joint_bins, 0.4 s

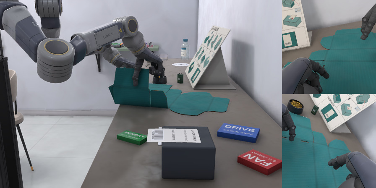R joints 28 61 -76 90 54 -65 14, 519 -3 92, -3 5 -100, 73 68 1, 96, tips 15 -10 122, 24 104 125, 6 106 126, -10 41 65, -21 39 60. L joints 107 22 -115 117 22 -55 35, 451 152 37, 18 -44 -88, -97 -20 -11, 49, tips 14 -3 124, 15 -90 126, 6 -43 74, -10 -40 66, -22 -39 60. Torso joints 622. Base. Camera 591 -1119 342, -8 96 -26, 100 8 -1

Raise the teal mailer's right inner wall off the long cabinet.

108 114 120 139 82 121 185 255 128 128 128 128 128 128 128 128 128 128 128 129 128 128 128 127 127 130 127 128 127 127 103 128 127 129 128 128 128 128 128 128 128 128 128 128 128 128 128 128 128 128
